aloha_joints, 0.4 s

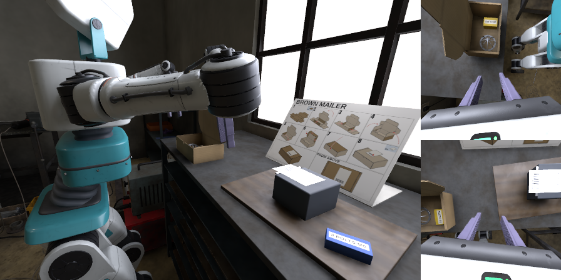R joints 99 53 -79 118 95 -102 79, 419 -226 143, 16 -4 -99, -23 -97 0, 58. L joints 96 67 -75 106 112 -97 -35, 414 266 161, 0 -31 -95, -98 -18 6, 50. Torso joints 341. Base. Camera 68 -731 324, 48 83 -28, 87 -49 1
[1.676, 1.166, -1.305, 1.856, 1.959, -1.688, -0.608, 0.39, 1.734, 0.923, -1.373, 2.063, 1.651, -1.783, 1.378, 0.45, 0.341, 0.000, 0.000, 0.000]

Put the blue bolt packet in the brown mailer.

[1.674, 1.166, -1.307, 1.857, 1.956, -1.686, -0.609, 0.39, 1.738, 1.146, -1.396, 2.014, 1.581, -1.806, 1.318, 0.45, 0.342, 0.000, 0.000, 0.000]
